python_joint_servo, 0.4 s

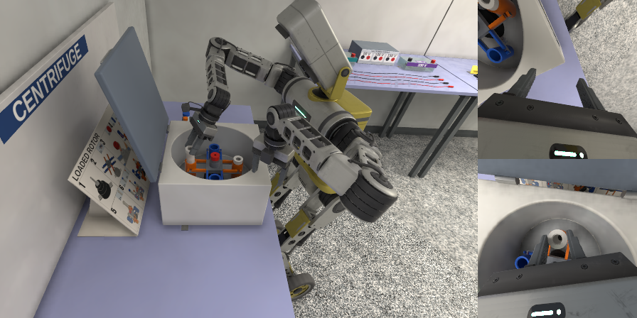R joints 108 33 -106 115 -107 71 79, 472 -83 951, 47 6 -88, 11 -99 -1, 35. L joints 115 51 -92 134 -67 92 -63, 289 160 1002, 0 0 -100, -57 82 0, 80. Torso joints 357. Base. Camera 644 703 1585, -32 -70 -64, -94 34 10
right.servo_j([1.885, 0.579, -1.842, 2.002, -1.859, 1.245, 1.384])
right.gripper.move(0.035)
left.servo_j([2.002, 0.896, -1.610, 2.335, -1.170, 1.602, -1.095])
left.gripper.move(0.080)
torso.move(0.357)
base.move(0.000, 0.000, 0.000)

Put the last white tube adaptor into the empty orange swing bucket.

right.servo_j([1.833, 0.564, -1.906, 2.004, -1.950, 1.190, 1.437])
right.gripper.move(0.029)
